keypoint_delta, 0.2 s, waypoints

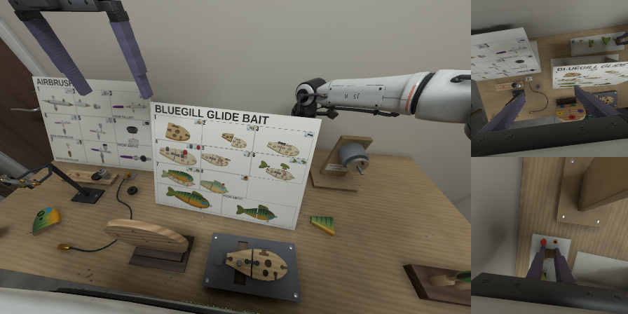R 201 438 418, 1 100 3, -14 3 -99, 23. L -248 135 322, 0 100 0, 99 0 -12, 128. Base. Head 7 46. Camera 458, 0 72 69, 100 0 0

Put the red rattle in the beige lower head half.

R500500497497501477503499523 L500500500 B500500500 E499500
